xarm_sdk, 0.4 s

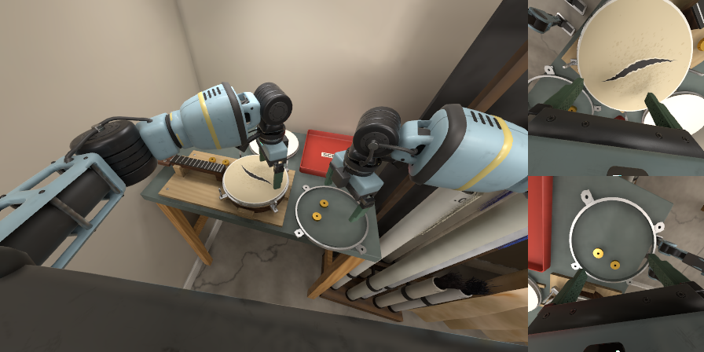R 468 -152 96, 0 0 -100, -90 -43 0, 110. L 541 46 96, -1 0 -100, 89 46 -1, 110. Base. Camera 165 11 501, 65 9 -75, 14 -99 0
right.set_servo_cartesian([467.6, -152.0, 96.1, 179.9, -0.1, -64.8])
right.set_gripper_position(847)
left.set_servo_cartesian([541.5, 46.4, 96.3, -179.7, -0.4, 117.4])
left.set_gripper_position(847)
base.move(0.0, 0.0, 0.0)

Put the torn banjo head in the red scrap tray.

right.set_servo_cartesian([494.0, -97.7, 96.5, 180.0, 0.2, -76.9])
left.set_servo_cartesian([548.7, 108.2, 96.3, -180.0, -0.4, 169.6])
base.move(0.0, -0.2, 0.0)
